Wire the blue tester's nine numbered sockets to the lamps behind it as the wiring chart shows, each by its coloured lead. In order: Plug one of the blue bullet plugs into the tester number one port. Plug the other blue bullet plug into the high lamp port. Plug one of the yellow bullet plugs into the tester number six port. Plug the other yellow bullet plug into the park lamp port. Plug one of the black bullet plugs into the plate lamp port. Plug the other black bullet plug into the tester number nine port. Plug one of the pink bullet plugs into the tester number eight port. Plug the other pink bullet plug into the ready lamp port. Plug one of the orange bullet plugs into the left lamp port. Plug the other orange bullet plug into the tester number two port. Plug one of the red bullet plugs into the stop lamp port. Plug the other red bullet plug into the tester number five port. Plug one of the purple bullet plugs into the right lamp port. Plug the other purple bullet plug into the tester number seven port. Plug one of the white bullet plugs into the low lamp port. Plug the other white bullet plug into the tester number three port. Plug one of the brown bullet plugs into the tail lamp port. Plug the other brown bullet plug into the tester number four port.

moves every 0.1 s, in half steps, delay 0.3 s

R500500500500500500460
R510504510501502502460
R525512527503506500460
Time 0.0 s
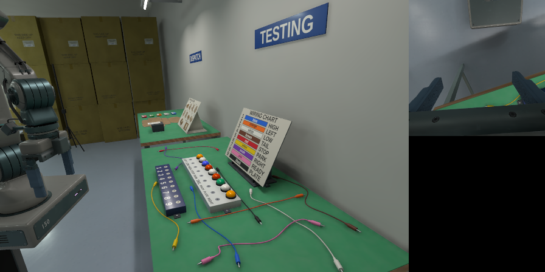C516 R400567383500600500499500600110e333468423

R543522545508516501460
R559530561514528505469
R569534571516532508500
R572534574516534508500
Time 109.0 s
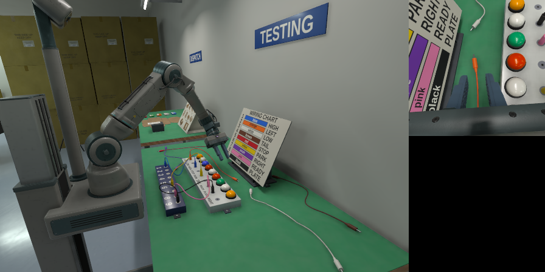C516 R521609505536572440413504452027e465507490

hold
R502500499500500500500
hold
hold
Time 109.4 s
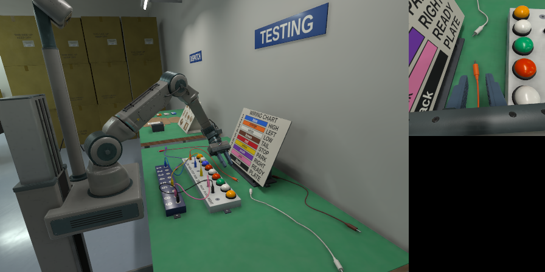C516 R524615503538564433413499450027e467513493

R506506491500502500500
R512514479500504500500
R517524470500506500500
R521530467502506499500
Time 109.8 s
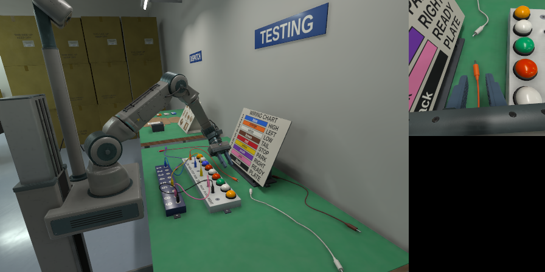C516 R524615503538564433413499450027e468513493

R520532470502506499500
R517530473500506500500
R510528480501504502500
R506526488
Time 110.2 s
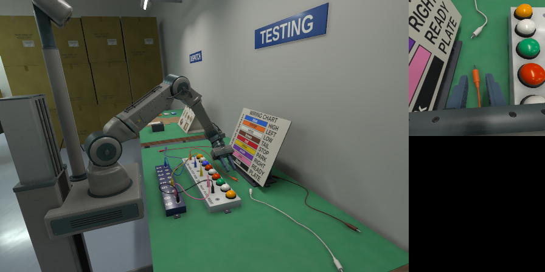C516 R528621497535564432411500454027e472517492

R504522495
R502518499
hold
R499502498
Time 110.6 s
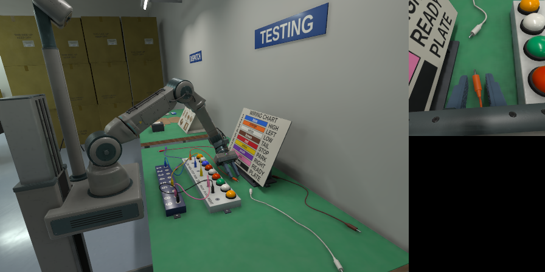C516 R530626493533565432410500456027e474520492

R499502498500500500473
hold
hold
hold
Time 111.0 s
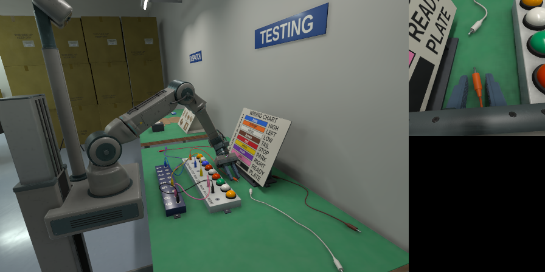C516 R530628493533565432410500456026e474521492

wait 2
R493482500
R485460503502500503500
R480432507511498512500
R473416507518498521500
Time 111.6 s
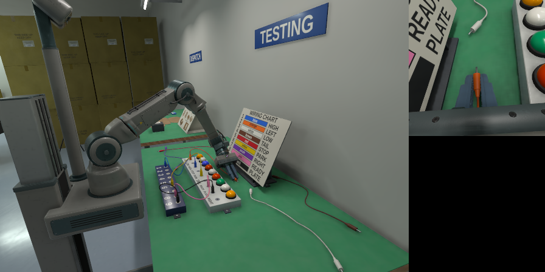C516 R530627493533565432410500456010e474520492

R466406508523498525500
R458408511526496525500
R447414516527494527500e466426426
R437422519527494527500
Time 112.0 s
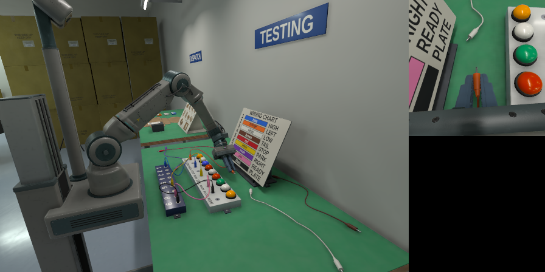C516 R524610495526576440411494454010e468504482

R428436520527494527500
R419450525527494527500
R413464527529494529500
R411478528530494527500
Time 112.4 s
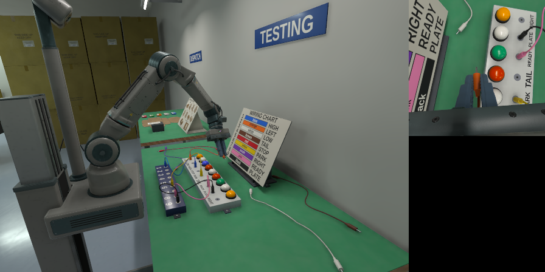C516 R511594499512590458415488448010e459490467

R409488528531494525500
R409492528531494525500
R409494528531492525500
R410496526531492525500
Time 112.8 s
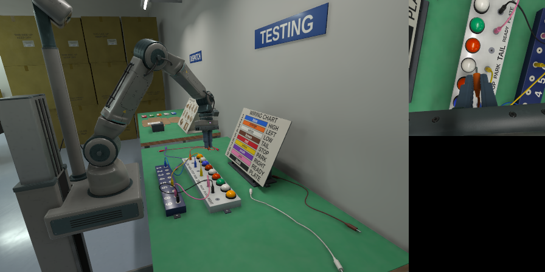C516 R495588503498597476420484442010e451482458

R410496526531494525500
R409498525532494524500
R409502525532492524500
R411510524533492521500
